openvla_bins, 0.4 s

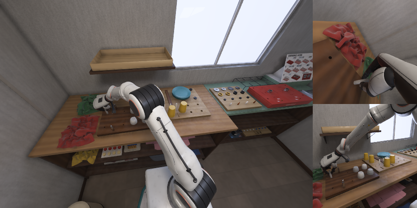R -437 49 893, -14 37 92, -98 5 -17, 0, tips 20 52 176, 23 82 178, 9 64 89, -14 61 79, -31 59 72. Base. Head -8 45. Camera 1590, 0 -71 -70

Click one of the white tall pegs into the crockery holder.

128 123 124 128 128 128 1 128 128 128 128 128 128 128 128 128 128 128 128 128 128 128 128 128 128 128 128
